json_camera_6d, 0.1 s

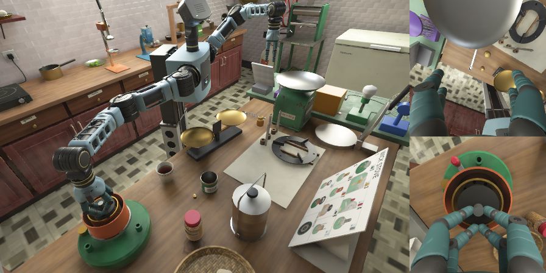R -341 235 717, 6 79 61, 89 -32 33, 13, tips 19 -13 130, 19 16 130, -19 7 131, -19 -5 131. L 360 -446 1195, 5 79 61, -25 60 -76, 112, tips 19 66 131, 19 -66 131, -19 -66 131, -19 66 131. Base. Camera 815, -5 -79 -61
{"right": {"position": [-0.341, 0.235, 0.717], "rotation": [-0.458, -0.524, 0.719, 0.887, -0.319, 0.332], "gripper": 0.013, "thumb": [0.019, -0.013, 0.130], "index": [0.019, 0.016, 0.130], "middle": [-0.019, 0.007, 0.131], "ring": [-0.019, -0.005, 0.131]}, "left": {"position": [0.360, -0.446, 1.195], "rotation": [0.968, 0.112, -0.225, -0.246, 0.603, -0.759], "gripper": 0.112, "thumb": [0.019, 0.066, 0.131], "index": [0.019, -0.066, 0.131], "middle": [-0.019, -0.066, 0.131], "ring": [-0.019, 0.066, 0.131]}, "base": [0.000, 0.000, 0.000]}

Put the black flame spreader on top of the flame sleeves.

{"right": {"position": [-0.341, 0.229, 0.713], "rotation": [-0.451, -0.520, 0.725, 0.891, -0.315, 0.328], "gripper": 0.021, "thumb": [0.019, -0.018, 0.130], "index": [0.019, 0.021, 0.130], "middle": [-0.019, 0.012, 0.131], "ring": [-0.019, -0.010, 0.131]}, "left": {"position": [0.360, -0.445, 1.194], "rotation": [0.968, 0.112, -0.225, -0.246, 0.603, -0.759], "gripper": 0.112, "thumb": [0.019, 0.066, 0.131], "index": [0.019, -0.066, 0.131], "middle": [-0.019, -0.066, 0.131], "ring": [-0.019, 0.066, 0.131]}, "base": [0.000, 0.000, 0.000]}
